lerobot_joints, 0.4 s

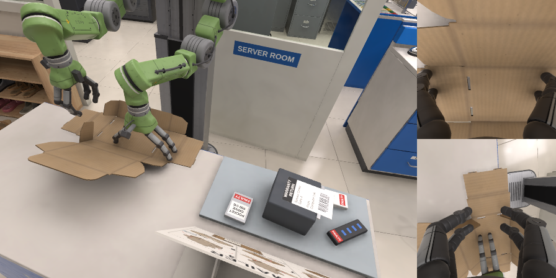R joints -13 -11 81 38 115 156 -48, 477 -100 105, -13 0 -99, -99 10 12, 51, tips 18 -33 147, 18 33 146, -18 34 147, -18 -34 147. L joints -11 -13 57 59 134 128 -125, 486 117 0, 1 0 -100, 0 -100 0, 126, tips 18 96 131, 18 -96 132, -18 -96 132, -18 96 132. Torso joints 752. Base. Camera 954 467 573, -70 -21 -68, -33 94 6
{"right_j1.pos": -13.0, "right_j2.pos": -10.9, "right_j3.pos": 81.2, "right_j4.pos": 38.4, "right_j5.pos": 114.7, "right_j6.pos": 156.0, "right_j7.pos": -47.6, "right_grip.pos": 40, "right_thumb_x.pos": 18.4, "right_thumb_y.pos": -33.1, "right_thumb_z.pos": 146.7, "right_index_x.pos": 18.4, "right_index_y.pos": 33.4, "right_index_z.pos": 146.4, "right_middle_x.pos": -18.4, "right_middle_y.pos": 34.3, "right_middle_z.pos": 146.9, "right_ring_x.pos": -18.4, "right_ring_y.pos": -33.9, "right_ring_z.pos": 146.6, "left_j1.pos": -11.3, "left_j2.pos": -12.6, "left_j3.pos": 56.9, "left_j4.pos": 58.6, "left_j5.pos": 133.7, "left_j6.pos": 128.3, "left_j7.pos": -124.8, "left_grip.pos": 100, "left_thumb_x.pos": 18.5, "left_thumb_y.pos": 95.9, "left_thumb_z.pos": 131.1, "left_index_x.pos": 18.4, "left_index_y.pos": -96.3, "left_index_z.pos": 132.3, "left_middle_x.pos": -18.4, "left_middle_y.pos": -96.0, "left_middle_z.pos": 132.5, "left_ring_x.pos": -18.4, "left_ring_y.pos": 96.5, "left_ring_z.pos": 132.2, "t1.pos": 751.8, "forward.pos": 0.0, "left.pos": 0.0, "turn_left.pos": 0.0}

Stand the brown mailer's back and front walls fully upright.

{"right_j1.pos": -13.1, "right_j2.pos": 5.0, "right_j3.pos": 72.6, "right_j4.pos": 28.8, "right_j5.pos": 107.0, "right_j6.pos": 165.4, "right_j7.pos": -27.0, "right_grip.pos": 27, "right_thumb_x.pos": 18.4, "right_thumb_y.pos": -24.6, "right_thumb_z.pos": 145.3, "right_index_x.pos": 18.4, "right_index_y.pos": 22.6, "right_index_z.pos": 144.9, "right_middle_x.pos": -18.4, "right_middle_y.pos": 22.1, "right_middle_z.pos": 145.4, "right_ring_x.pos": -18.4, "right_ring_y.pos": -21.5, "right_ring_z.pos": 145.1, "left_j1.pos": -11.9, "left_j2.pos": -12.5, "left_j3.pos": 55.8, "left_j4.pos": 58.3, "left_j5.pos": 133.5, "left_j6.pos": 127.1, "left_j7.pos": -124.1, "left_grip.pos": 100, "left_thumb_x.pos": 18.4, "left_thumb_y.pos": 94.9, "left_thumb_z.pos": 132.6, "left_index_x.pos": 18.4, "left_index_y.pos": -95.8, "left_index_z.pos": 132.7, "left_middle_x.pos": -18.4, "left_middle_y.pos": -93.1, "left_middle_z.pos": 133.9, "left_ring_x.pos": -18.4, "left_ring_y.pos": 90.9, "left_ring_z.pos": 135.5, "t1.pos": 751.1, "forward.pos": -0.1, "left.pos": 0.0, "turn_left.pos": 0.0}
